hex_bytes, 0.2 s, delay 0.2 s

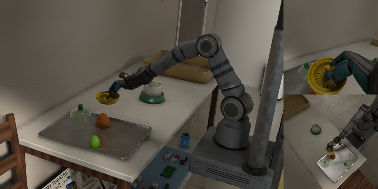R -116 651 1555, -66 74 -17, -25 0 97, 4, tips 13 28 104, 13 52 105, 6 38 53. Base. Camera 782, 2 38 92, 100 -6 0

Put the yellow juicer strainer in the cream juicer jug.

6B09716A8800800800FE3800800800800800800800800800800800800
